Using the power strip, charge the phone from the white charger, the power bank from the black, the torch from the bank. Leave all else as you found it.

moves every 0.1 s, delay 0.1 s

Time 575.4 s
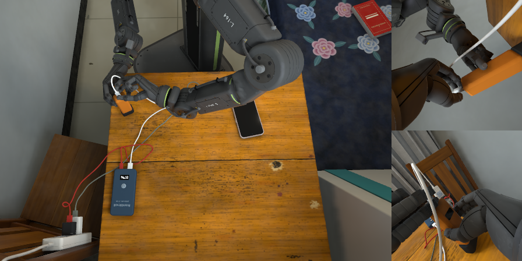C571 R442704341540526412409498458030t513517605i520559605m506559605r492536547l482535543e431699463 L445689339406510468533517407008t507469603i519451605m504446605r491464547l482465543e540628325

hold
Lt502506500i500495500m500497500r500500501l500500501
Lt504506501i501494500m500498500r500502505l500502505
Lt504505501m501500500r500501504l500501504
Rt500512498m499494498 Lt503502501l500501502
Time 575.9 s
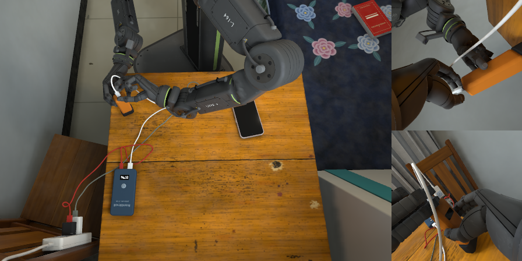C571 R442704341540526412409498458030t513517605i520559605m506559605r492536547l482535542e431699463 L445689339406510468533517407015t509473604i519448605m504445605r491465549l482466545e540628325

Lt502501500r500501503l501500501
Ll501500501
L500498502t501500500i500501500r500501503
Ll500500501
L500497502499499499500l500500501
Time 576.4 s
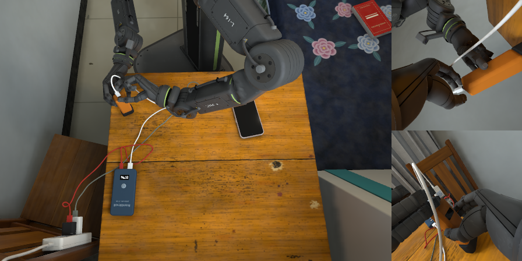C571 R442704341540526412409498458030t513517605i520559605m505559605r492536547l482535542e431699463 L445689339406510468533517407017t512475604i520446605m505446605r492467554l482467548e540628325

R500500502499500500500 L500496503498499498500l500500501
R500500502498500500500 L499495503497498497500l500500501
R499501503497500499500 L499495504497498497500e505494502
R499501503497500499500 L499495504497498497500e504495502
R499501503497500499500 L499495504497498497500e503494501
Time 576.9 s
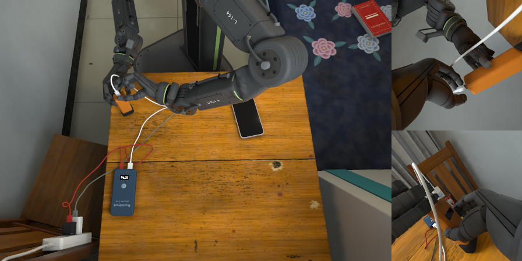C571 R442704342540524412409497458030t513517605i520559605m505559605r492536547l482535542e432699463 L445688340407512466536513408017t512475604i520446605m505446605r491467555l482467549e542627327

R499501503497500499500 L499495503497498496500l501500501
R499501503497500499500 L499494503497498496500
L499494503497498496500
L498494504497498497500
L498495504497498497500
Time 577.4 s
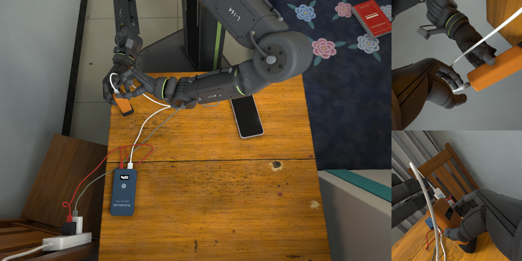C571 R442705342541520411409497458030t514517605i520560605m505559605r492536547l482535542e434699465 L444686340409515462539508408017t512475604i520446605m505446605r491467555l482467550e544625328

L499495504497498497500
L499495503497498497500
L499495504497499497500
L499496503497499497500
L499496503498499498500
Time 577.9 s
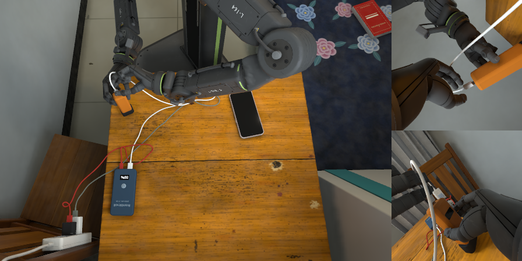C571 R442705342541520411409497458030t514517605i520560605m505559605r492536547l482535542e434699465 L444684341410518460541502409017t512475604i520446605m505446605r491467555l482467550e546624330

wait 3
Rt498511498
hold
hold
Lt507496500i497505500m498493500
hold
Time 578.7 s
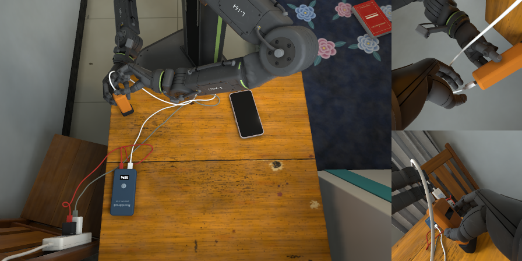C571 R442705342541520411409497458030t513517605i520560605m505559605r492536547l482535542e434699465 L444684342411518459542501409017t513475604i520446605m505446605r491467555l482467550e547624330

Li498504500
hold
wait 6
L500500500
L499500500
L499500500
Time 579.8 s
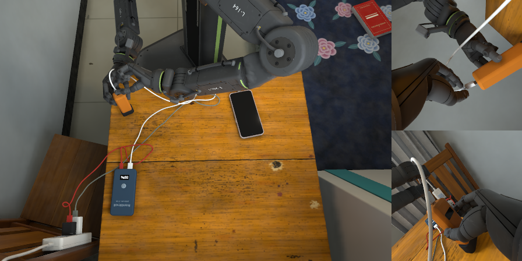C571 R442705342541520411409497458030t513517605i520560605m505559605r492536547l482535542e434699465 L444684342411518459542501409014t519471604i517451605m504439605r491467555l482467550e547624330

L499500500
hold
L500500500
Li501500500
hold
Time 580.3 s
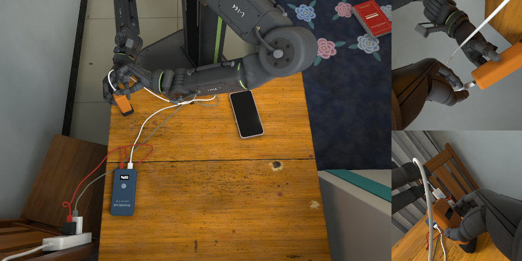C571 R442705342541520411409497458030t513517605i520560605m505559605r492536547l482535542e434699465 L443684341411518459542501409014t519471604i517451605m504439605r491467555l482467550e546624330

Li501501501
hold
Li499501500
Lt499495500i499507499
Li498510497
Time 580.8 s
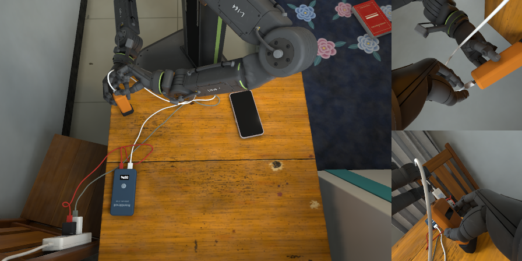C571 R442705342541520411409497458030t513517605i520560605m505559605r492536547l482535542e434699465 L444684341411518459542501409014t519471604i518451606m504439605r491467555l482467550e546624330

Li499511497
Lt499496499i499509496
Lt498493498i500506496
Lt498490497i501501498
Lt499493498i502496500
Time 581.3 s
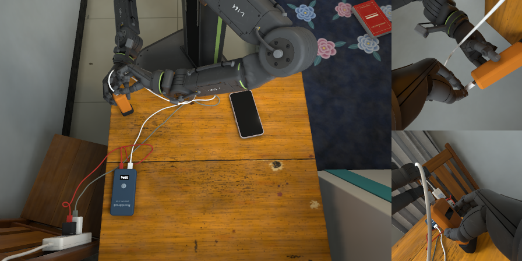C571 R442705342540520411409497458030t513517605i520560605m505559605r492536547l482535542e434699465 L444684341411518459542501409006t517468605i517460604m503439605r491467555l482467550e546624330

Lt501498499i501497501
Lt501501500i500499501
hold
hold
hold
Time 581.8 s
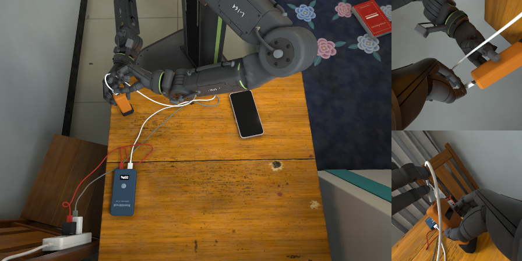C571 R442705342541520411409497458030t513517605i520560605m505559605r492536547l482535542e434699465 L444684341411518459542501409007t517466604i518454605m503439605r491467555l482467550e546624330

hold
hold
hold
L501499502
L502499502
L502499502
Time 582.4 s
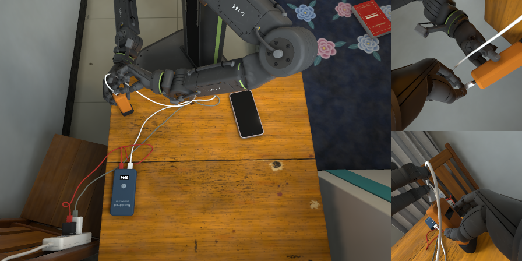C571 R442705342541520411409497458030t513517605i520560605m505559605r492536547l482535542e434699465 L444684341411518459542501409007t517466604i518454605m503439605r491467555l482467550e546624330

L502499502
L502499502
L502499502
L502499502
hold
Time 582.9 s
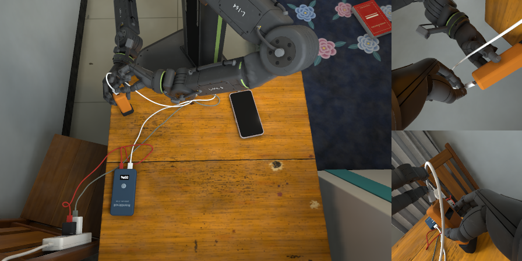C571 R442705342541520411409497458030t513517605i520560605m505559605r492536547l482535542e434699465 L444684342411518459542501409007t517466604i518454605m503439605r491467555l482467550e547623331

hold
Rt500511498i499494499
hold
hold
hold
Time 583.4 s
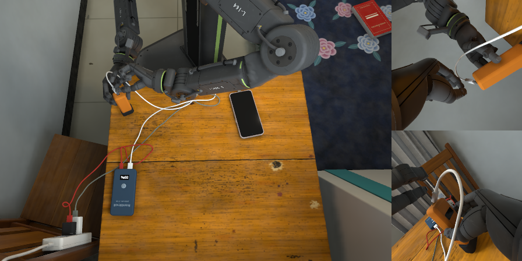C571 R442705342540520411409497458030t514517605i520559605m505559605r492536547l482535542e434699465 L445684342411518459542501409007t517466604i518454605m503439605r491467555l482467550e547623331

hold
hold
hold
hold
hold
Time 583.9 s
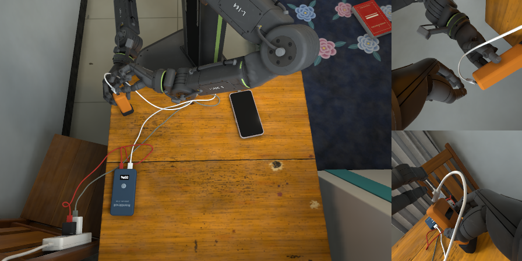C571 R442705343540520411409497458030t514517605i520559605m505559605r492536547l482535542e434699465 L445684342411518459542501409007t517466604i518454605m503439605r491467555l482467550e547623331

hold
hold
hold
hold
Rt500510498i500495499
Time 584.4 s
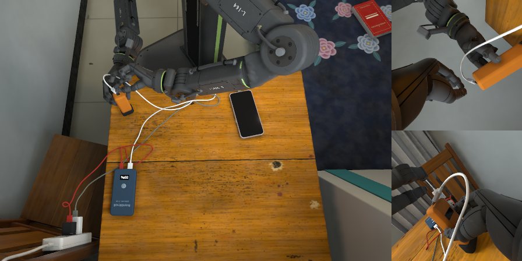C571 R442705343540520411409497458030t514517605i520559605m505559605r492536547l482535542e434699465 L445684342411518459542501409007t517466604i518454605m503439605r491467555l482467550e547623331

hold
hold
Rt499511498
Rt499512498i499494499m500493498 L500499501499500498500t495512500i502489500m502505500
L500499502498502495500t495515500i502487500m502502500
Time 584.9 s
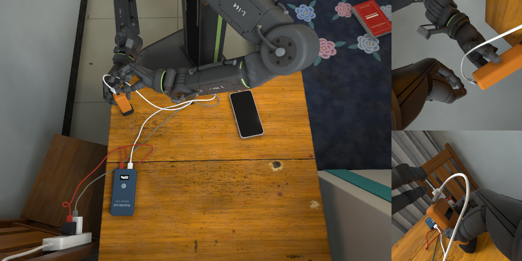C571 R442705343540520411409497458030t514517605i520559605m505559605r492536547l482535542e434699465 L445684342411518459542501409007t517466604i518454605m503439605r491467555l482467550e547623331

L499499502498503492500
Rt499511498i499495499 L499500502497505488500
Rt499510498m499494498 L498500502496506485500
Rt499509498i499496499l500500501 L498499502495507483500
L498499502495507482500
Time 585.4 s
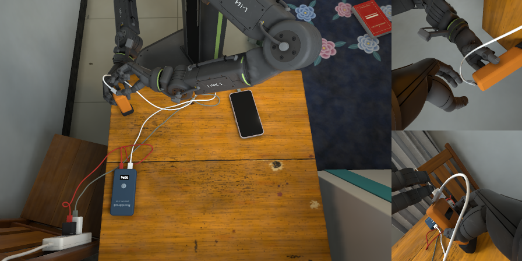C571 R442705343540520411409497458030t514517605i520559605m506559605r492536547l482535542e434699465 L444684342412528462537493407027t513480604i520441605m505441605r491467555l482467550e548621331

Rr499500501 L498499501495507482500
Rt500514498i500494499m500493498 L498499501495507481500
Rt500518496i499492498m500491497 L497499501495507481500
Rt500519496i499491498m500490497r500500499 L496499501495507481500
Rt500517496i499492498m499491497 L495499503495507482500
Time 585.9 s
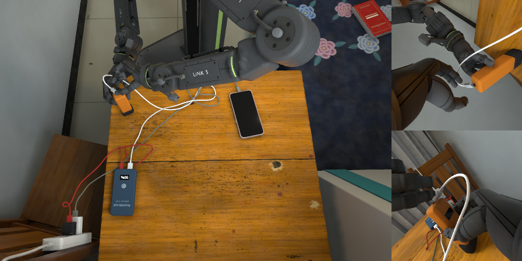C571 R442705342540520411409497458029t514517605i520559605m506558605r491536548l482535543e434699465 L444685342418547468524478405027t512481604i520441605m505441605r491467555l482467550e541609328

Rt500514497i499493499m499492498l500500499 L495499504495507482500
Rt500512498i499494499m499493498 L495499505495508482500
Rt499511498i499495499m500494498 L495499505496508482500
Rt499509498i500496499 L495500505496508481500
Rt499508499m500495499r500500501l501500501 L495500505496508482500
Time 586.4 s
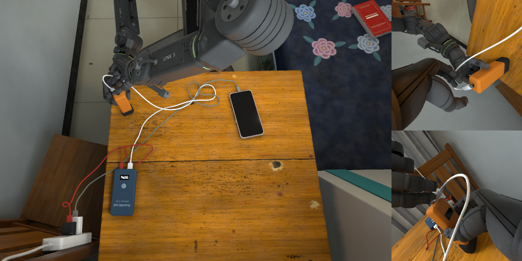C571 R442705342540520411409497458029t514517605i520559605m505558605r491536547l481535543e434699465 L443685343430565471508467406027t512481604i520441605m505441605r491467555l482467550e520590324

Rt499507499i500497499m500496499r500499502l501499502 L495500505496508482500
Rt499509499i499496500m499495499 L496500504495507484500
Ri499496499 L496501503495506487500
Rt499510498 L497503502494504491500
Rt499509498 L497504501493502496500
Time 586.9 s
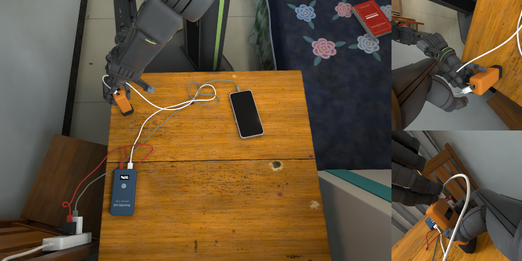C571 R442705343540520411409497458030t514516605i520559606m505558606r491535549l482534544e434699465 L442686344444578473490461408027t512481604i520441605m505441605r491467555l482467550e496576329

Rt499507499i500497500m500496499 L496505499493501500500
Rt499508499m500495499 L497505499493501502500
Rt500512498i500495499m500494498 L496505499493500502500
Rt499511498r500501499l500500499 L497504500493500502500
Rt499508499i499496499m500495498 L498503500495500502500
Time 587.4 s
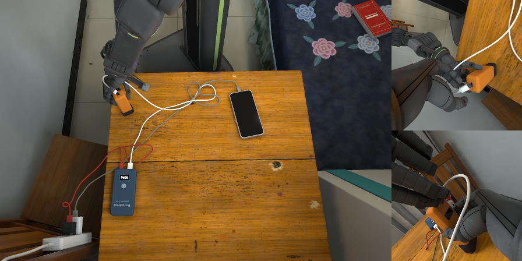C571 R442705342540520411409497458030t514516605i520559606m505559606r491535549l482534544e434699465 L440688343445577467487453413027t512481604i520441605m505441605r491467555l482467550e490575330

Rt499507499i499497500m500496499r500500501l500500501
Rt499506499
Rr500499502 L500500501
Rt499505499i500498499r500499502l501500502
Rm499497499
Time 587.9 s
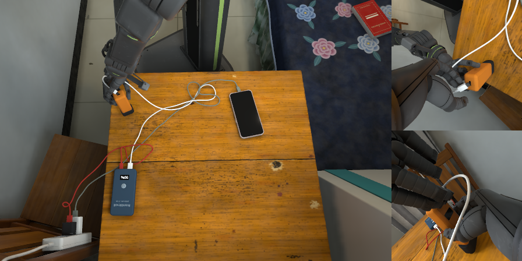C571 R442705342540520411409497458030t514516605i520559606m506559606r492535550l482534545e434699465 L439689343444574464488449415027t512481604i520441605m505441605r491467555l482467550e490577329

Rr500500502l500499502
Rt499507499i500497500m500496499r500500501
Rt500512498i499494499m500493498l500500499
Rt500517496i499492498m500491497r500500498 L500500501
Rt500516497l501501498
Rt500514498i499494499m499493498r500500498l500501498
Rt500512498i499495499m499494498r500500498
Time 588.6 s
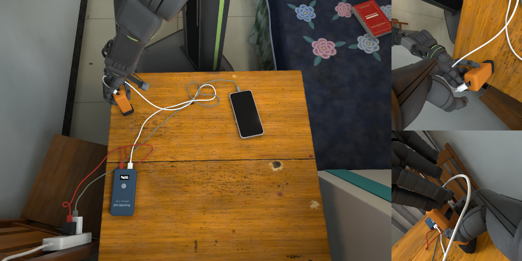C571 R442705342540520411409497458029t514516605i520558605m506558606r492535550l482534545e434699465 L439689343444574464488449415027t512481604i520441605m505441605r491467555l482467550e489577329

Rt499510498r500500498l500500498
Rt499508498i500496499m500495498r500501498l500500499
Rt499506499i500497499m500496499r500501500 Lt500498500i500502500m500503500
Rr500500502l500500502 L500500501t500496500i500504500m500505500
Rt499511498i499496499m500495498 L499500501i500504500m500505500
Rt500515498i499493499m500492498r499500500l501500500 Lt500497500i500504500m500505500
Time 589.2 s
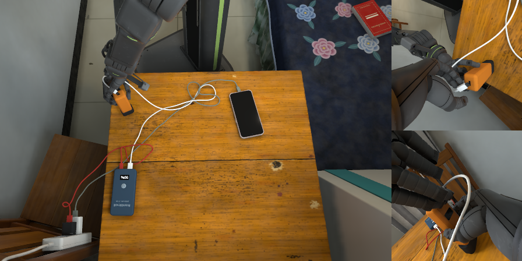C571 R442705342540520411409497458030t514516605i520559605m505558606r492535549l482534544e434699465 L439689343444574464488449415025t513480604i520442605m505443605r491467555l482467550e489577329

Rt500517496m499492497r500501498 L499500500t500497500i500504500m500505500
Rl500501498 Li500504500m500505500
Rt500514498i499494499m499493498r500501498 Lt500497500i500505500m500505500
Rt499510498i500495499m500494498 L500499501t500497500i500505500
Rt499508499i500496499m500495499 Lt500497501i500499500
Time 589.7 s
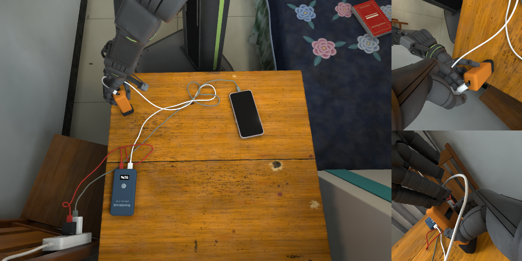C571 R442705342540520411409497458029t514517605i520559606m505558606r492536548l482535543e434699465 L439689343444574464488449415012t513475604i520449605m505451605r491467555l482467550e489577329

Rt499507499i500497499m500496499r500499501l501499501 Lt500497501i500499500
Rt499506499r500499502l501499502 Lt500496500
Rt499505499i500498500m500497499r500499503l501499503 Lt501492497i499505498m500504498
Rr500499503 Lt502480491i498512495m499511494r500499498l500500498
Rm500496499l500499502 Lt504470484i497518493m498517491r500500497
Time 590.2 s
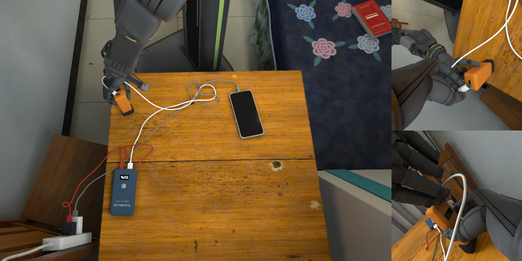C571 R442705342540520411409497458030t514516605i520559605m505558606r492535550l482534545e434699465 L439689343444574464488449415006t513470604i520450605m506453605r491467555l482467550e489577329

Rt499507499i499497499 Lt504471484i497515494m498516491
Lt504470483i496515494m498516491r500500498l501500498
Lt504468481i496515493m498517490r500500498
Rt499509499i500496499m500495498l500500499 Lt504473486i500513494m498514492r500500498l501500498
Rt500512498i500494499m499493498r500501498l500501498 Lr500500498l500500498
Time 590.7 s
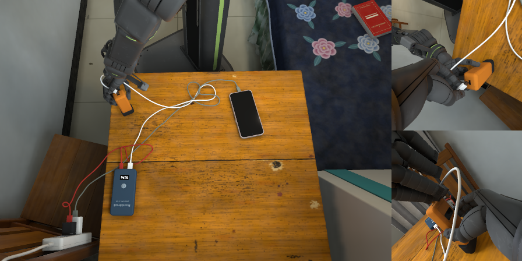C571 R442705342540520411409497458030t514516605i520559605m506559606r492534552l482533547e434699465 L439689343444574464488449415000t513467603i516454604m505456604r492466552l482467547e489577329

Rr500500498 Lt503475488i496511495m499513493r500500498
Rt499511498i499495499m499494498r500500498l501501498 L499498501t502479491i497509497m499511495r500500498l500500498
Rt499509498i499496499m500495498r500501498 L498495501t502483493i498507497m499509495r500499498
Rt499507499i499497500m500496499r500501499 L498492501501500502500t501487496i499506498m499507497l500499498
Rt499506499i500498500r500500501l500500501 L499491501503500505500t500493498i500503499m498505498
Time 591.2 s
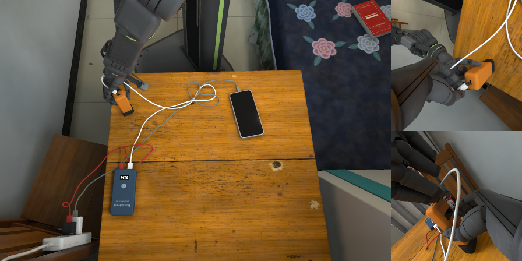C571 R442705342540520411409497458030t514516605i520559605m505558606r492535549l482534544e434699465 L439689343444574464488449415000t513468604i519455605m507456605r492466549l482467544e489577329

Rt499508499i500497500 L501491500506501510500t500494499m499504499r500499500
Ri500497499 L503493498509501514500t500495499i500502500m499503499l500500501
Rt499506499r500500501l500499501 L505495496511501517500r500499501l500500502
Ri500498499r500500501l500499501 L505497496513501518500r500500502
Rm500497499r500500502l500499502 L505498497513501519500t500495499r500500502l501500502
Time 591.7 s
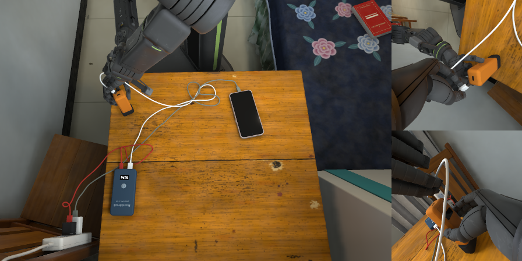C571 R442705343540520411409497458030t514516605i520559606m505558606r492535550l482534545e434699465 L439686342436570469493454411002t513470605i520454605m506456606r492465548l482466544e504582325

Rt499508499i500497499m500495498 L505498498513501519500t500496499r500501502l501501502
Rt500513498i499494499m500493498r500500499l500501499 L505498498512501520500r500501502
Rt500515497i499493499m500492497r500500498 L505499499511499520500i500501500r500500502l500501502
Rt500515497 L505500500510497520500t500496499
Rt500513498i499494499m499493498r500500498l500501498 L504501501508494520500r500500502
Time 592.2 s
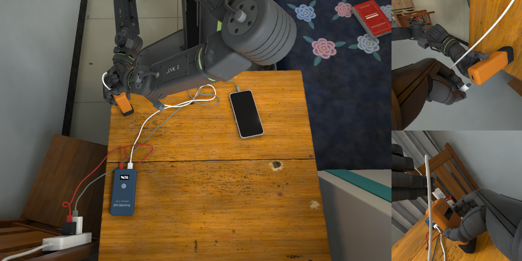C571 R442705342541520411409497458029t514516605i520559605m506558606r492535551l482534546e434699465 L441684341417553482503472404003t513470605i520455606m506456606r492466552l482467547e528600323

Rt500511498i499495499m499494498r500500498 L504502503507493520500m500503499l500500501
Rt500509498i500496499m499495498r500501498 L504502503506491521500
Rt499507499i500497500m500496499r499501500 L504503502505490521500
Rt499507499i500498500r500500501l501499501 L504503502505489520500
Rt500509499i500497500r500499502l501499502 L504503501504490519500
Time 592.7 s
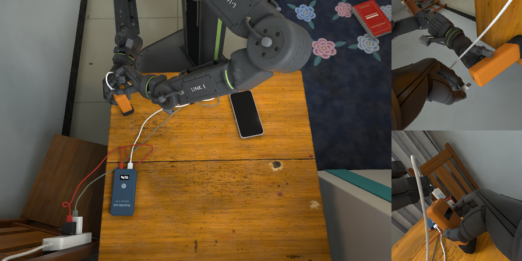C571 R442705343541520411409497458030t514516605i520558605m505558606r492535548l482535544e434699465 L442684341407530478518486403003t513470605i520455606m506456606r492466554l482467548e539614325

Rt500508499 L504502501504490518500
Rt499506499i500497499 L504502500503492515500
Ri499498499r500500501l500500501 L503501500502493512500
Rt499505500m500497499r500500502 L502500501501495509500
Rl500499502 L502500501501497505500
